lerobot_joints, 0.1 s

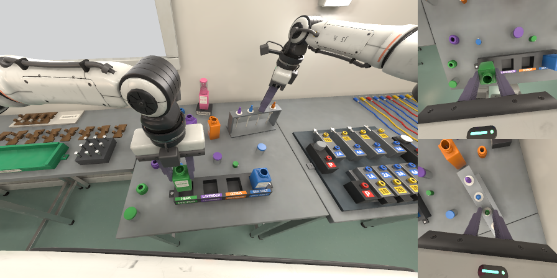R joints 102 22 -110 49 -66 80 -44, 634 -200 125, 5 13 -99, 93 -38 0, 32. L joints 96 31 -87 126 97 -92 -75, 318 85 126, 1 0 -100, 17 -99 0, 43. Torso joints 371. Base. Camera 147 3 485, 64 3 -77, 4 -100 0
{"right_j1.pos": 101.7, "right_j2.pos": 21.9, "right_j3.pos": -110.4, "right_j4.pos": 48.9, "right_j5.pos": -65.6, "right_j6.pos": 79.6, "right_j7.pos": -44.3, "right_grip.pos": 25, "left_j1.pos": 95.7, "left_j2.pos": 31.1, "left_j3.pos": -87.3, "left_j4.pos": 126.2, "left_j5.pos": 97.1, "left_j6.pos": -92.0, "left_j7.pos": -75.2, "left_grip.pos": 34, "t1.pos": 370.7, "forward.pos": 0.0, "left.pos": 0.0, "turn_left.pos": 0.0}

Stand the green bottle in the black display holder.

{"right_j1.pos": 101.8, "right_j2.pos": 21.9, "right_j3.pos": -110.4, "right_j4.pos": 49.0, "right_j5.pos": -65.6, "right_j6.pos": 79.5, "right_j7.pos": -44.3, "right_grip.pos": 25, "left_j1.pos": 95.6, "left_j2.pos": 30.7, "left_j3.pos": -87.0, "left_j4.pos": 126.6, "left_j5.pos": 97.4, "left_j6.pos": -92.0, "left_j7.pos": -76.2, "left_grip.pos": 30, "t1.pos": 370.7, "forward.pos": 0.0, "left.pos": 0.0, "turn_left.pos": 0.0}
